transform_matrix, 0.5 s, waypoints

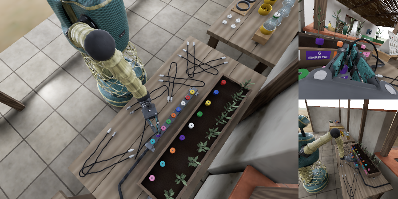R 774 -405 102, 83 -55 1, -55 -83 -1, 11. Camera 931 -605 1100, -28 30 -91, 81 59 -5
matrix: -0.015 -0.551 0.834 0.774 0.003 -0.834 -0.552 -0.405 1.000 -0.005 0.014 0.102; gripper: 0.011

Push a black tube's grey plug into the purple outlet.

matrix: -0.003 -0.550 0.835 0.774 0.001 -0.835 -0.550 -0.405 1.000 -0.001 0.003 0.087; gripper: 0.000
